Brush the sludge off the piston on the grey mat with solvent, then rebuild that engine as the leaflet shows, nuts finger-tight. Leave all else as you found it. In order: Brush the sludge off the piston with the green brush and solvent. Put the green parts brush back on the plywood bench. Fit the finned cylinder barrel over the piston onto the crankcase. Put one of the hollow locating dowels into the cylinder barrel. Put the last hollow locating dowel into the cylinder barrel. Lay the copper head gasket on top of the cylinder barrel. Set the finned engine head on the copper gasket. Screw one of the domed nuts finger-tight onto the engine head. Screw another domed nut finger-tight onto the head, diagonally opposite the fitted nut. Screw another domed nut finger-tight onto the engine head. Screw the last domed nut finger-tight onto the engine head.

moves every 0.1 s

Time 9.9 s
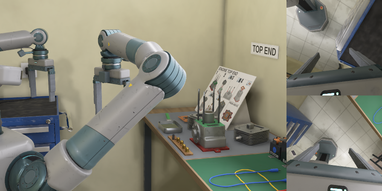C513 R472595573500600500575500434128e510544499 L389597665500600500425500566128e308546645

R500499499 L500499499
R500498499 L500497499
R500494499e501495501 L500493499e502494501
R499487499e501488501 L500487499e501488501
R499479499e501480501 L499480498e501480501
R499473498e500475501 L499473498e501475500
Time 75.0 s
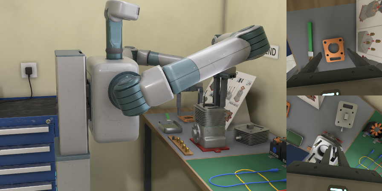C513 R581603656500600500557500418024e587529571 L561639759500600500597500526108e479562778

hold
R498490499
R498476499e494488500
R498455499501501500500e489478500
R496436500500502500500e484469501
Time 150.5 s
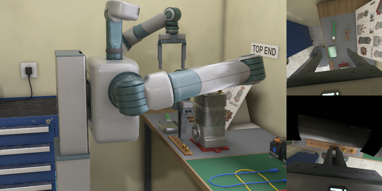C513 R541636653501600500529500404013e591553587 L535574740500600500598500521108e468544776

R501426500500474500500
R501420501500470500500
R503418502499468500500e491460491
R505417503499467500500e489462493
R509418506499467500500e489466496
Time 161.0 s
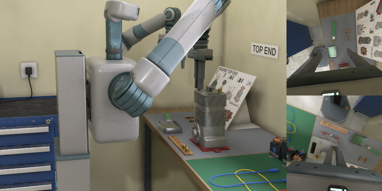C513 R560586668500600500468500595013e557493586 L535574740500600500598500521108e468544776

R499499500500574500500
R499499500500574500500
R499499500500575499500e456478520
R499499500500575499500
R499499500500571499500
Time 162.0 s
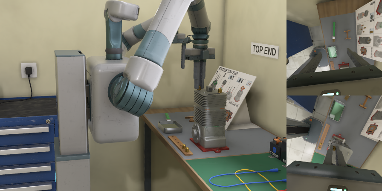C513 R560586668500600500589500546013e533481596 L535574740500600500598500521108e468544776

hold
R498500499500475500510e534513487
R498499499500451500509e554522479
R500499499500432500500
R502499498501426499500
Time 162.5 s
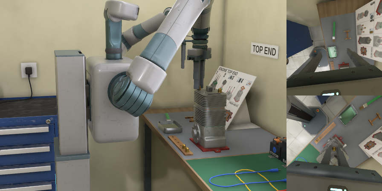C513 R560586669500600500553501585022e545486591 L535574740500600500598500521108e468544776

R501499498501424499500
R499499499500423499500
R498499499500423500500
R499499499500423500500
R500499499500423500500e533533496
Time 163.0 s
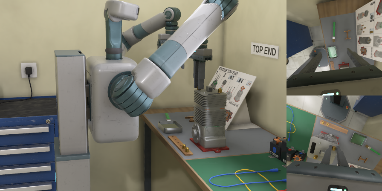C513 R560586669500600500449500586022e563498585 L535574740500600500598500521108e468544776

R500499498500423500500
R499499498500423500500
R499499498500423500500e525532501
R499500499500423500500
R499500499500423500500
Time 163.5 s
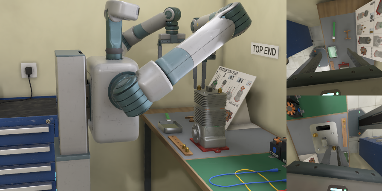C513 R560586668500600500400500494022e574511584 L535574740500600500598500521108e468544776

R499500499500423500500
R499499499500424500500e516529504
R499499498500427500500e510520505
R499499498500431500500
R499499498500432499500
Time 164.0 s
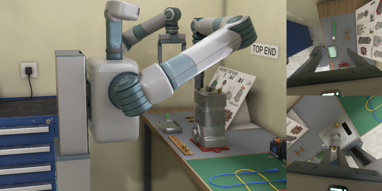C513 R560586668500600500455500410022e580521585 L535574740500600500598500521108e468544776

R499499499500429500500e510524506
R500500499500426500500
R500500499500424500500
R499499499500423499500
R499499499500423499500e507523508
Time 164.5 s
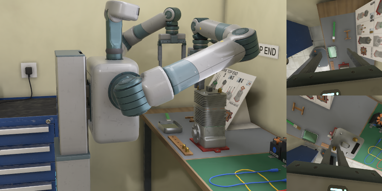C513 R560586669500600500556500417022e584532587 L535574740500600500598500521108e468544776

R498499498500438499500
R499500498500462500500
R499499498500483500500
hold
R499499499
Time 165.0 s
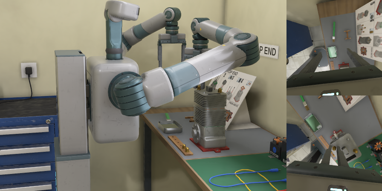C513 R560586668500600500586500450022e585536589 L535574740500600500598500521108e468544776

hold
R499499499500506500478
R499499499500527500500
R499499499500550500500
R499499499500568500500
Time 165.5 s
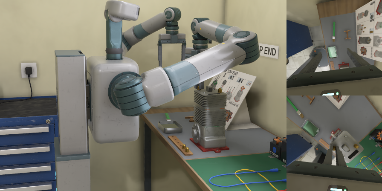C513 R560586668500600500572500431013e585534588 L535574740500600500598500521108e468544776

R499499499500575500500e492477495
R498499499500577500500
R498499499500577500500
R498499499501577500500e488473496
R498499499501577500500
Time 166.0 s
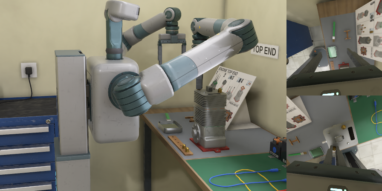C513 R560586668500600500463500407013e581524586 L535574740500600500598500521108e468544776

R498499500501577500500
R498499500501577500500e484472498
R498499500501577500500
R498499500501577500500
R498499500501577500500e478470501
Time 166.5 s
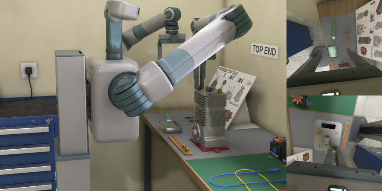C513 R560586668500600500400500490013e575512584 L535574740500600500598500521108e468544776

R499499500501577500500
R499499500501577500500
R499499500500577500500e471470505
R499499500500577500500
R499499500500577500500
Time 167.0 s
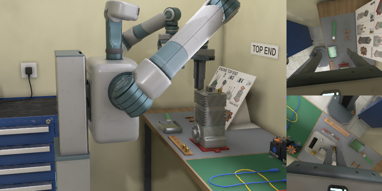C513 R560586668500600500446500584013e564499585 L535574740500600500598500521108e468544776

R499499500500577500500
R499499500500577500500
R499499500500578499500e459472516
R499499500500578499500
R499499500500577499500
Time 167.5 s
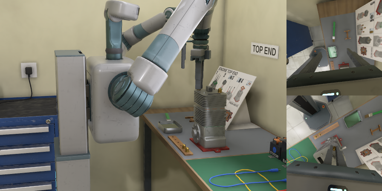C513 R560587668500600500551500586013e549488589 L535574740500600500598500521108e468544776

R499499499500571500500
R499499499500550500500
R499499499500527500500
hold
hold
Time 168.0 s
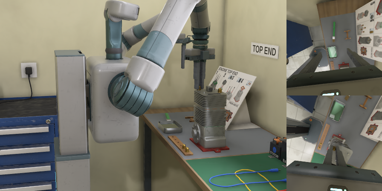C513 R560587668500600500589500547013e538483594 L535574740500600500598500521108e468544776

hold
R499499499500496500510
R499499499500475500509e525512492
R499499498500452500500
R500500498500434500500
